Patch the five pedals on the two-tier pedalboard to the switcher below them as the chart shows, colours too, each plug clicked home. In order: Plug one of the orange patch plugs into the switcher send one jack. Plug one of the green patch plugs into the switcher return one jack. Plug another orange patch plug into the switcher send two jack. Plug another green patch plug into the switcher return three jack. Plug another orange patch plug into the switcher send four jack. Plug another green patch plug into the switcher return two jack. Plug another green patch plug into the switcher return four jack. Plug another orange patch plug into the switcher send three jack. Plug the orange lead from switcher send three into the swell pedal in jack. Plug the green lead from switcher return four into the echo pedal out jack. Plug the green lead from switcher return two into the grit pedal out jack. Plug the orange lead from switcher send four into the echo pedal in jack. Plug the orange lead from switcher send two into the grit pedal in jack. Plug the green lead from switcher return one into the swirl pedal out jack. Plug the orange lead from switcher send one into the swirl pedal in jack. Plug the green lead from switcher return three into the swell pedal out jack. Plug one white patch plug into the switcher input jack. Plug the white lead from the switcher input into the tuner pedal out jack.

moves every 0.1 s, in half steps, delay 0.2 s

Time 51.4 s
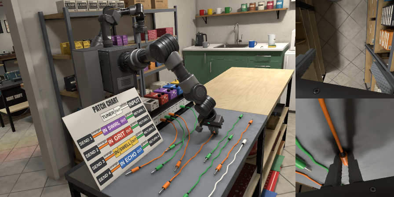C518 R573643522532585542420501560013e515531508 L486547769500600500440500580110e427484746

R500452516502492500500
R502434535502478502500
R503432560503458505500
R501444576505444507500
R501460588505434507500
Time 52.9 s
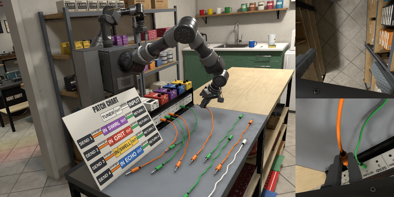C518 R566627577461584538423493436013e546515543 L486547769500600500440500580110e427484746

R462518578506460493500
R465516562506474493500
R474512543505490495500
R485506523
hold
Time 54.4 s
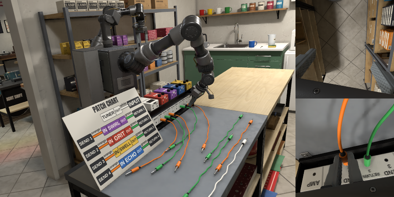C518 R554631596457585532440500420013e553514556 L486547768500600500440500580110e427484746

R467498527500500500500
R470498526
R477500519
hold
hold
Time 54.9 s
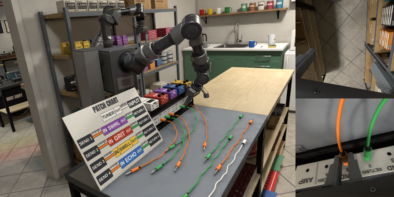C518 R549631599459586530440500420013e553513557 L486547768500600500440500580110e427484746

R492498508e503504503
R500498502
R500498500
hold
hold
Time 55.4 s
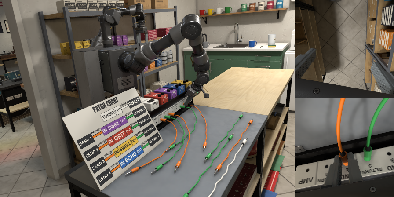C518 R549631599458585531440500420013e553513558 L486547769500600500440500580110e427484746

hold
hold
R502498502502500500515
hold
hold
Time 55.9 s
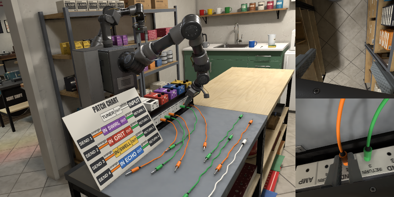C518 R549631599458585531440500420013e553514557 L486547769500600500440500580110e427484746

hold
hold
hold
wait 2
R513490489
R528480478498504500500
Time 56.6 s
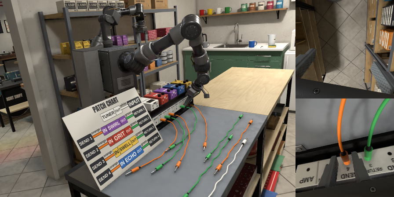C518 R550631600458585532440501420028e553514557 L486547769500600500440500580110e427484746

R552472462497516497500
R571468450495534495500
R583470441492552492500e461488448
R587478440486566491500
R592486439482574490500
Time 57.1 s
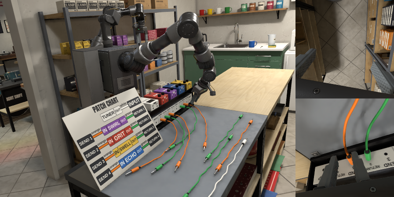C518 R566624588471588538421500439028e546510549 L486547769500600500440500580110e427484746

R592494439481574492500
R592500437485570495500
R592504437488568497500
R590508438496562499500e503534476
R591512443504558499500e507548471
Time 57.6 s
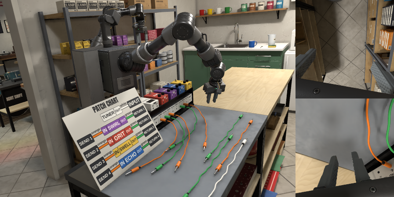C518 R587623575497593536400500491028e541513539 L486547769500600500440500580110e427484746

R590518445513552499500e504562462
R587526450517548496500e505574460
R585534458518548492500
R577540468516546491500
R557538482514542491500
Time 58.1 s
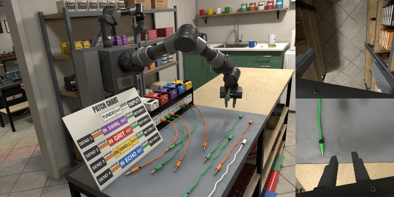C518 R610628562516589542407499537028e543529530 L486547769500600500440500580110e427484746

R534530495510534494500
R516516504505518495500
R505504503501506496500
R500500502
hold
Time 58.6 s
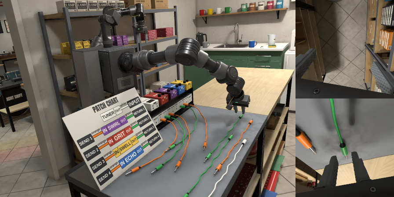C518 R619635559530585544419499558028e542540525 L486547769500600500440500580110e427484746

hold
R508520508
R515538516498502500500
R513544515
R511532513500502500500
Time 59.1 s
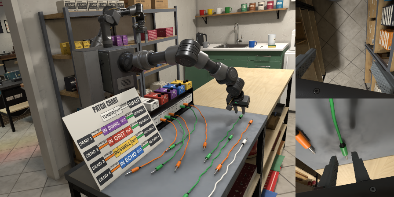C518 R620638561531585543419500558028e544543526 L486547769500600500440500580110e427484746

R506518508
R502508502
hold
hold
hold
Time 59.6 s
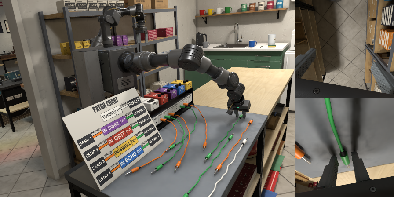C518 R622643563531585543419500559028e546547528 L486547769500600500440500580110e427484746

R500500502
hold
R500500500500500500472
hold
hold
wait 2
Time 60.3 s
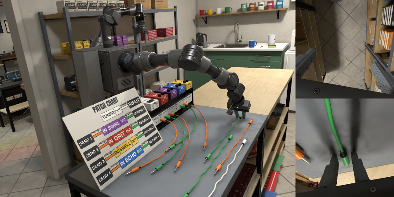C518 R622643563531585543419500559014e546547528 L486547769500600500440500580110e427484746

hold
R498488502
R494470499
R478452497500492500500e483456492
R455434492500478500500e475430492
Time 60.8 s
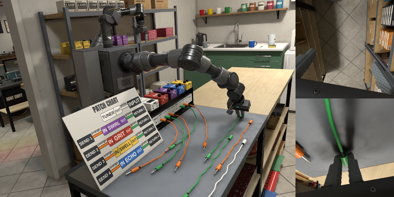C518 R621640563531585543419500559013e545546527 L486547769500600500440500580110e427484746

R429432486500462500500
R411446484500448500500
R397462483500440502500
R393474484500438502500
R390484487500438502500
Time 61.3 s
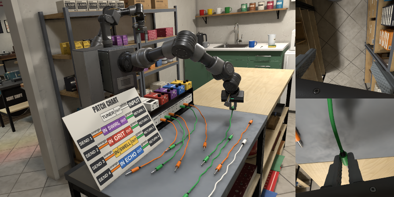C518 R601626559513585551403501523013e538528525 L486547769500600500440500580110e427484747

R389490491500438500500
R386496495500438500500e500452529
R386500497500436502500
R387506501500436502500
R390508508500436502500
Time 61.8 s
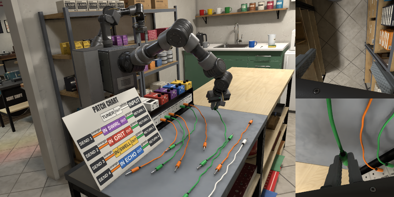C518 R576625556488585551403501475013e535516530 L486547769500600500440500580110e427484746

R390512514500438502500
R393516521500438502500
R401520531502442502500
R411520541502452502500e538492560
R432518540500468502500
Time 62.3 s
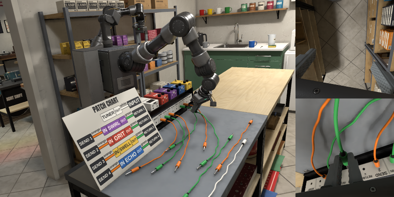C518 R546629561461585536433500426013e542508543 L486547769500600500440500580110e427484746

R456514533
R477508521500496500500
hold
R498500502
hold
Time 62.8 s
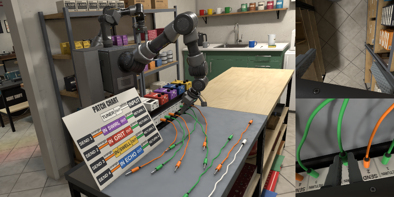C518 R538631567458585531440500420013e545508550 L486547769500600500440500580110e427484746

hold
R496500507
R490500510498500498500
R485500513
R485500513
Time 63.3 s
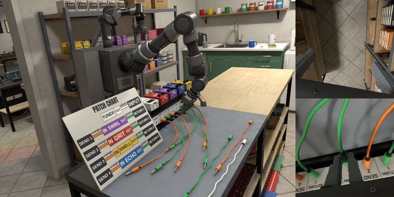C518 R536631568458585531440500420013e545508550 L486547769500600500440500580110e427484746

R480500516
R472500522
R470498526
R467498527
R470498526e503500507
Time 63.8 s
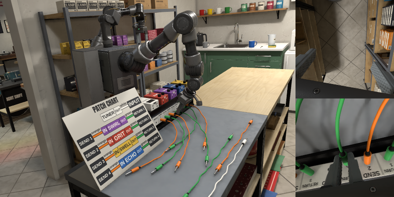C518 R532631571459586530441500420013e545507550 L486547768500600500440500580110e427484746

R475500521
R484498515
R485498513
R492498508
R500498502
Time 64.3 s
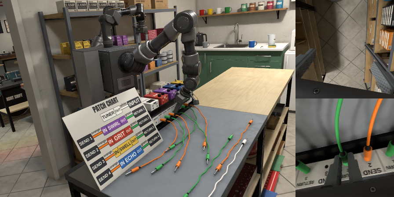C518 R530631573460587530440500420013e545506551 L487547768500600500440500580110e427484746

R502498500
hold
hold
hold
hold
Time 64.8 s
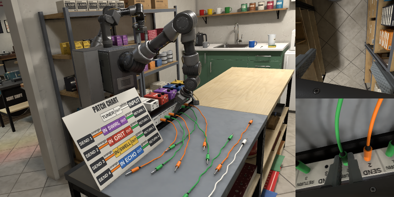C518 R530631573459586530441500420013e545507551 L486547769500600500440500580110e427484746

R502498500502500500515
hold
hold
hold
hold
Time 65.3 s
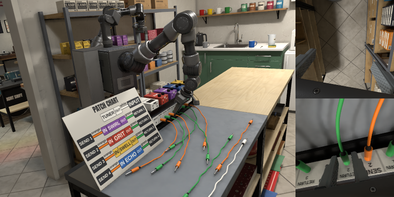C518 R530631573458586531441500420028e545507550 L486547769500600500440500580110e427484746

hold
R513490489
R531478472500502500500
R553468448498514500500
R565466429500528500500e466484470
R570470415500544500500e461498448
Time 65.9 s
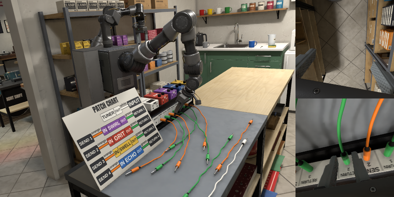C518 R534628569459585532439500420028e542504549 L486547769500600500440500580110e427484746

R570478407500556500500e452510430
R569486403500560500500e450524421
R567494402502560500500e452534423
R568498400500560500500
R566504398500562502500
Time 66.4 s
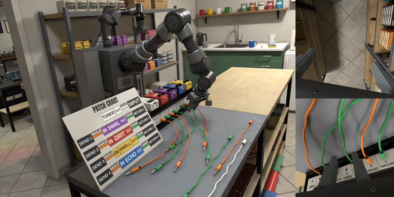C518 R553622547476585546412500453028e531507532 L486547769500600500440500580110e427484746

R564508400500560500500
R562514397500560500500
R563520395500560500500
R562526397500562500500
R560534405498562498500
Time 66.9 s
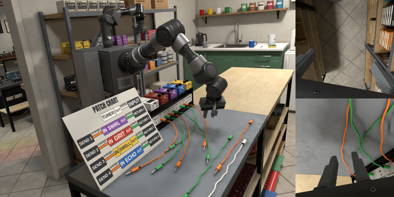C518 R570624522502585553400499504028e521522516 L486547769500600500440500580110e427484746

R556540416498560498500
R543542444498552500500
R529536472500540500500
R514520491498524500500
hold
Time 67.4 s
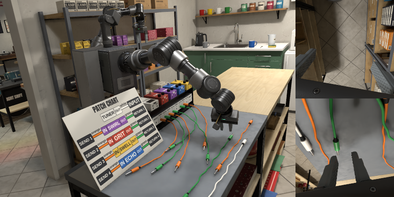C518 R584634502528585545416499554028e517537508 L486547768500600500440500580110e427484746

hold
hold
hold
R507520506500502498500
R513540513500506498500
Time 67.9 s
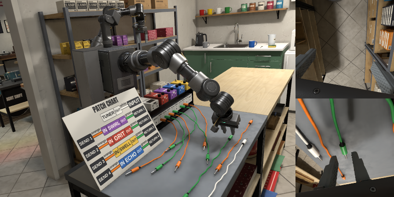C518 R584634502530585543418500557028e517537508 L486547769500600500440500580110e427484746

R515544516
R511534513
R506520508
R503508505
hold
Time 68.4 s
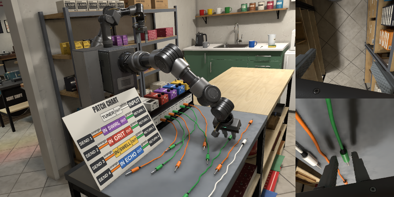C518 R587643504532585543420500559028e519543508 L486547769500600500440500580110e427484746

hold
R498500500
hold
R500500500
R500500500500500500472
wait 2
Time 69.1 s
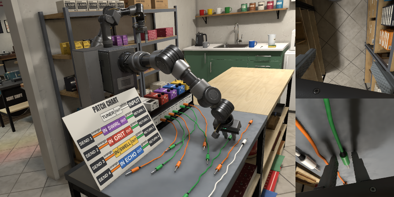C518 R587643505532585543420500559028e520544508 L486547769500600500440500580110e427484746

hold
hold
hold
R499488504
R500466508
R499444531500492500500
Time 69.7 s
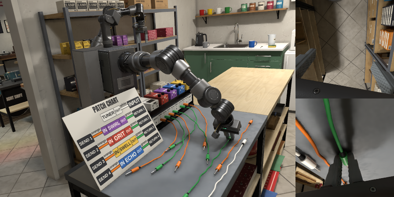C518 R587643505532585543420500559013e519543508 L486547769500600500440500580110e427484746

R498430565502478500500
R494434597502460502500
R492448615503444505500
R491466623503436507500e553458545
R488478626505432507500e564464553
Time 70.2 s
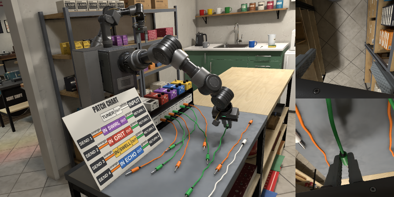C518 R586629519523585548410500543013e520529512 L486547769500600500440500580110e427484746

R484486624503434507500
R482490625503434505500
R478496622502436502500
R477500622502436502500
R477504620500438500500
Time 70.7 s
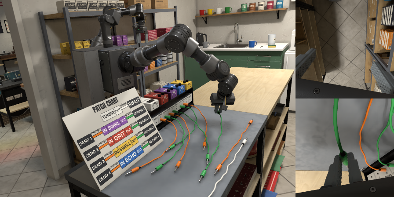C518 R582625551488584552401494486013e537522527 L486547769500600500440500580110e427484746

R475506617500442498500
R472510617503444497500e557480593
R466512615503444495500
R461516610503448495500
R457520601505458495500
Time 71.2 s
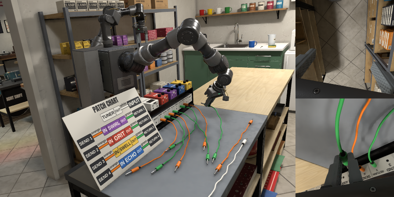C518 R574627581463584539422495438013e552517551 L486547769500600500440500580110e427484746

R459518581505474497500
R467514556503490497500
R479508530503498497500
R491502512
hold
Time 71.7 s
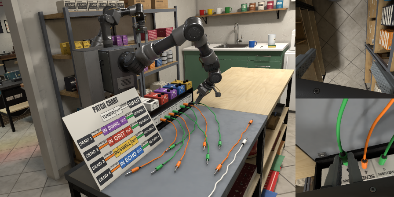C518 R564631602457585531441500419013e557517563 L486547769500600500440500580110e427484746

hold
hold
R495500505
R490500510498502500500
R485500513
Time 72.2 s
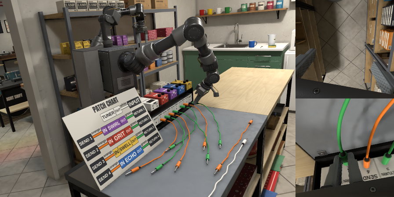C518 R564631602457585532441500419013e557517563 L486547769500600500440500580110e427484746

R485498513
R480498518
R474500523
R470500526e500496510
R467500527
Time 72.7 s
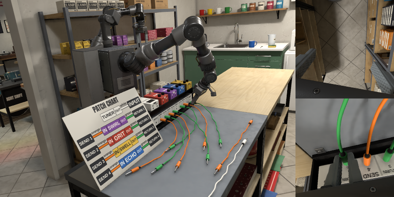C518 R559631606458585531441500420013e557516564 L486547768500600500440500580110e427484746

R470500524502500502500
R477498519
hold
R485498513
R492498508
